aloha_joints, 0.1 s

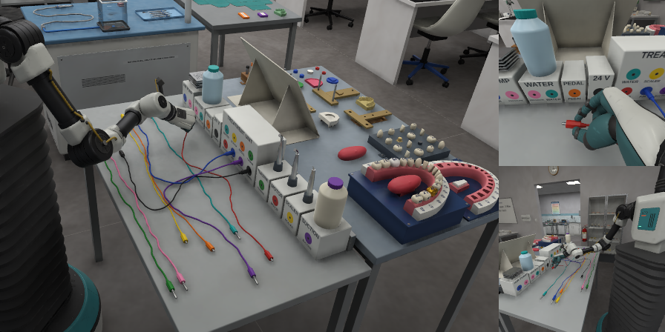R joints -5 32 95 1 -48 92, 482 -455 76, 54 25 -81, 43 -90 1, 1, tips 15 35 124, 21 58 126, 7 45 63, -10 43 56, -22 42 51. Torso joints 430. Base. Camera -1025 -1059 1022, 80 18 -57, 28 -96 9
[-0.085, 0.561, 1.666, 0.013, -0.831, 1.612, 0.01, 0.015, 0.035, 0.124, 0.021, 0.058, 0.126, 0.007, 0.045, 0.063, -0.010, 0.043, 0.056, -0.022, 0.042, 0.051, 0.430, 0.000, 0.000, 0.000]

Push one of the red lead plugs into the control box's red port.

[-0.087, 0.535, 1.673, -0.126, -0.927, 1.790, 0.00, 0.019, 0.048, 0.120, 0.018, 0.043, 0.120, 0.007, 0.045, 0.063, -0.011, 0.043, 0.056, -0.021, 0.041, 0.051, 0.430, 0.000, 0.000, 0.000]
